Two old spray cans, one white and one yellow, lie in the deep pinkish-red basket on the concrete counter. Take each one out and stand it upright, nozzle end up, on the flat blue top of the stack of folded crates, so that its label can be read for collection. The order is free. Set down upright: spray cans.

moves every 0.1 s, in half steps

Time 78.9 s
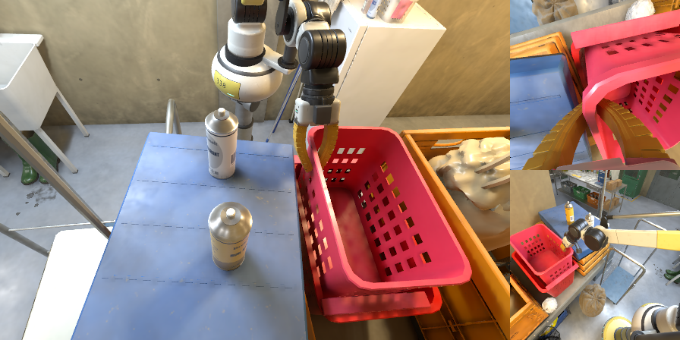C554 R547620338513588454599490508002e515525468

R506500490
R512500483
R517500476
R523500471500498500500
R527500469
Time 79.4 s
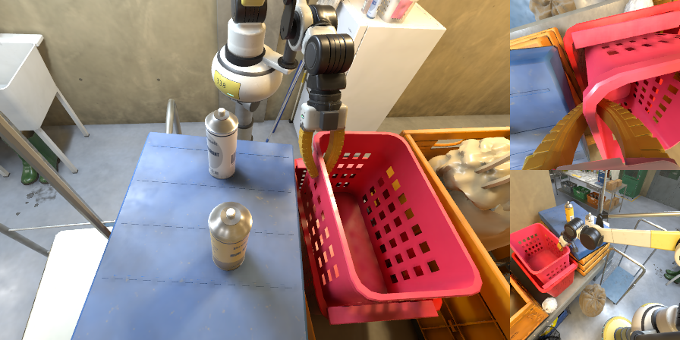C554 R550620333513588454599490509002e517528464

R531500467
R536500464
R540500467
R541500471499498498500
R540500473
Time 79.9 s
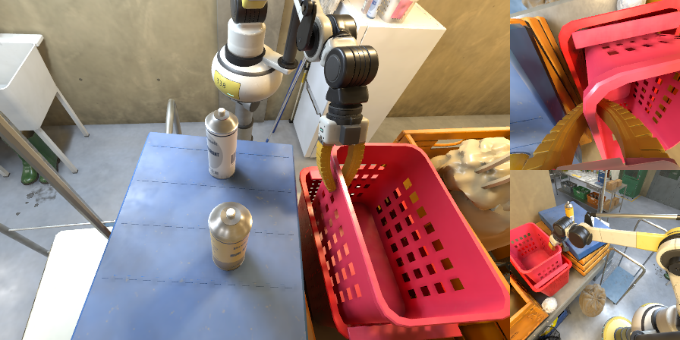C554 R559620325513588454599490509002e521534457

R538500477
R536500482
R533500486
R523500488
R516500492
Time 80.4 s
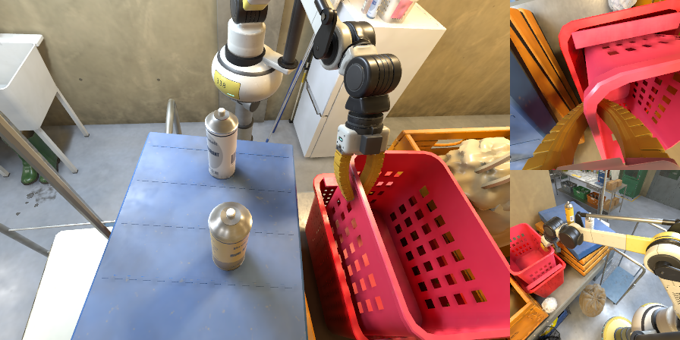C554 R568620320514588455599490509002e525540452

hold
R504500498500498500539
hold
hold
hold
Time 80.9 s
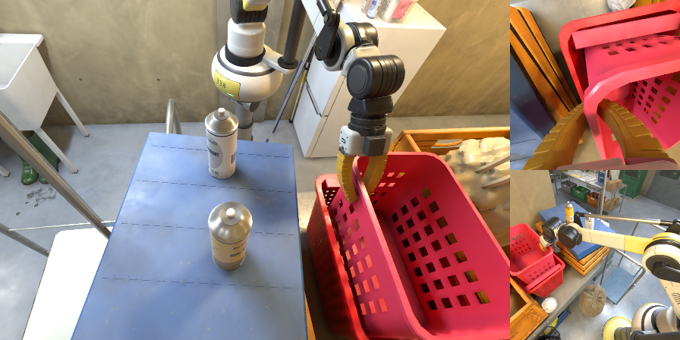C554 R569620319514588455599490510005e526540452

hold
hold
R498498501500500500513
R499490503
R498476505500500500514
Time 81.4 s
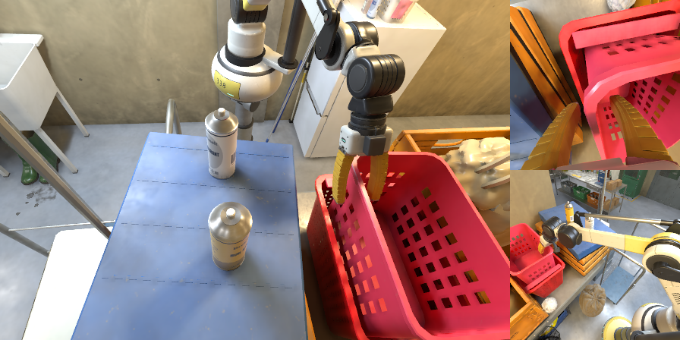C554 R569619320514588455599490510059e525540452

R496456511
R495438516500500500518
R495420521
R495410522
R495416522
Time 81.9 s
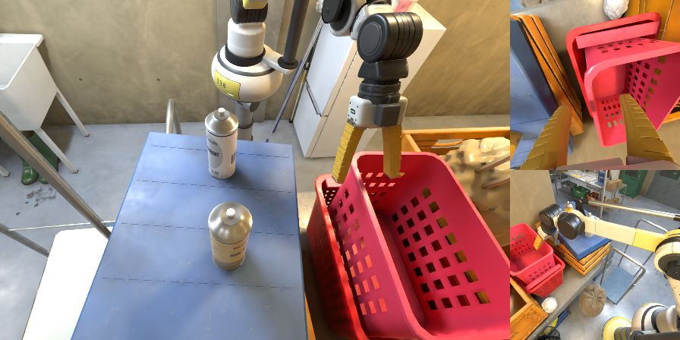C554 R568602324514588455599490510091e524534458

R496428520
R497448513
R499468507
R501486502
hold
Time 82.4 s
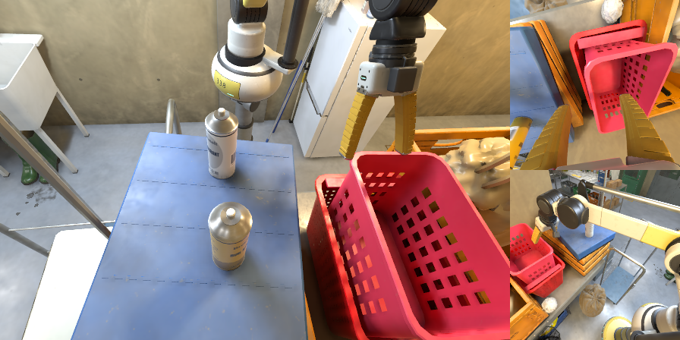C554 R567590327514588455599490510091e522531462

R500500500
hold
hold
hold
hold
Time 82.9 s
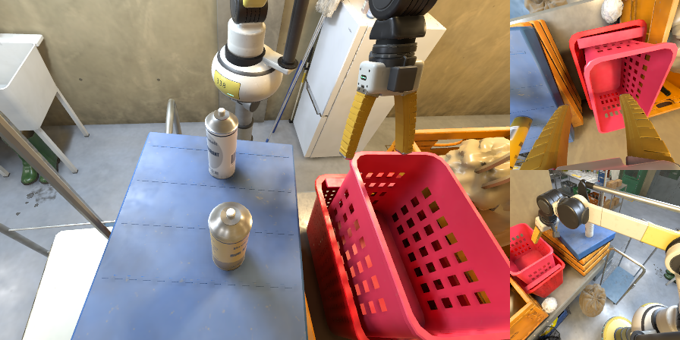C554 R567590327514588455599490510091e522531462

hold
hold
hold
hold
hold
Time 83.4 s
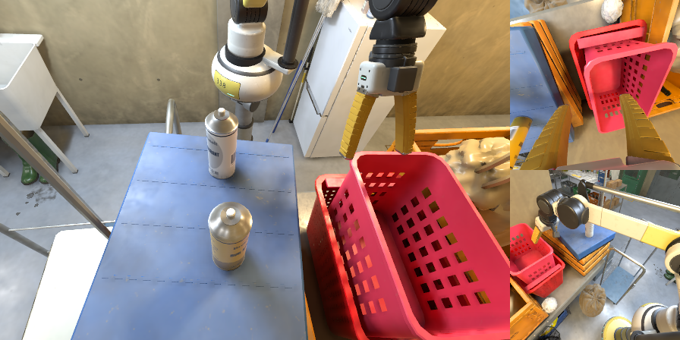C554 R567590327514588455599490510091e522531462

done
